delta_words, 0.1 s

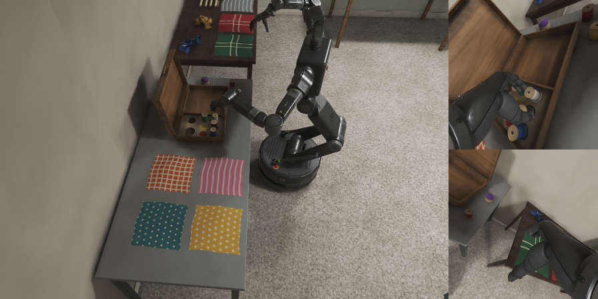R 230 1213 2045, 0 100 0, -99 0 17, 96, tips 15 -12 123, 21 106 124, 4 106 125, -13 107 122, -28 104 102. L -55 1406 1420, 0 100 -1, 71 -1 -70, 54, tips 15 -12 125, 24 -81 125, 6 -82 125, -10 -40 66, -21 -39 59. Base. Camera 2336, -1 78 62, 100 2 0

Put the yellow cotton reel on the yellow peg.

L right 15 down 1 away 38 tipaway 1 open 1t500500500i500500500m500500500r500500500l500500500
